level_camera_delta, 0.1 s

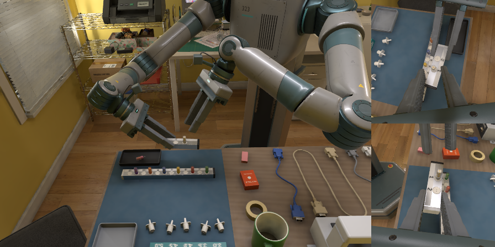R -75 551 629, 73 68 -7, -9 0 -100, 29. L -3 483 626, -49 86 -17, -32 0 95, 32. Camera 670, -3 61 80, 100 4 0

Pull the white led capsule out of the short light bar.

R498498500500500500472 L499501499500500500500
